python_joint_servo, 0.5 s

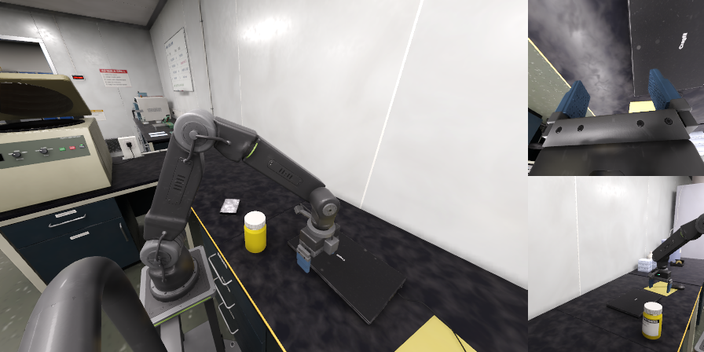R joints 20 19 108 1 51 -115, 368 -185 139, 4 0 -100, 100 8 4, 94. Camera 65 -420 567, 44 78 -44, 87 -49 0
arm.servo_j([0.352, 0.332, 1.888, 0.010, 0.886, -2.009])
arm.gripper.move(0.094)

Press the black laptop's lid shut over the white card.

finish()
